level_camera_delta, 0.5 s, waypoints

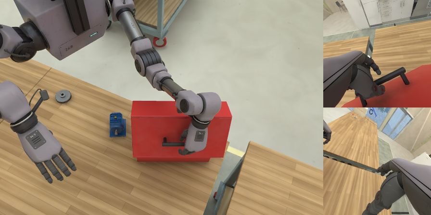R -276 744 303, 0 100 0, 69 0 -72, 96, tips 15 -12 123, 26 105 124, 5 106 125, -16 106 122, -40 102 103. L 106 947 436, -27 93 24, 0 -25 97, 16, tips 15 -25 124, 22 -68 125, 5 -44 74, -11 -40 66, -27 -38 60. Base. Camera 2261, 2 84 54, 100 -3 0

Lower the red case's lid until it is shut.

R500500500 L500502501500500500489t500493500i500509500m500500500r500500500l500500501 B500500500
